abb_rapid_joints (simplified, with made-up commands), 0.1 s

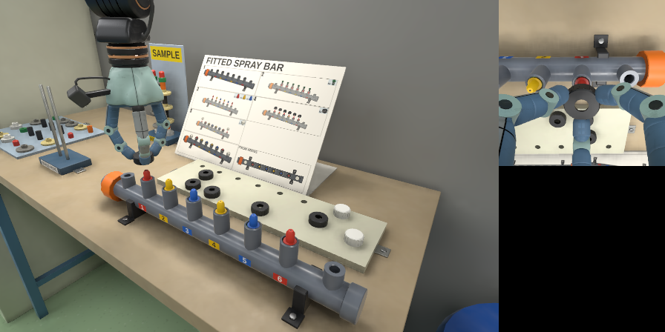R joints -20 19 111 -3 44 -38, 412 153 141, -1 0 -100, 50 87 0, 28, tips 0 -22 146, 20 11 146, -19 10 146. Torso joints 287. Base. Camera 118 -289 353, 73 52 -43, 58 -81 1
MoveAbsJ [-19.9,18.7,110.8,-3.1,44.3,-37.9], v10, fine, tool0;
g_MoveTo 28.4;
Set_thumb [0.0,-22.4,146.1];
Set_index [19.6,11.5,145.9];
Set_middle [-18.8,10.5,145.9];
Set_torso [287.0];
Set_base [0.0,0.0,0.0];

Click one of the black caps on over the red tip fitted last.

MoveAbsJ [-20.0,19.8,109.8,-3.3,45.2,-37.6], v50, fine, tool0;
g_MoveTo 13.9;
Set_thumb [0.0,-12.0,141.4];
Set_index [5.6,3.6,139.0];
Set_middle [-5.1,3.0,139.2];
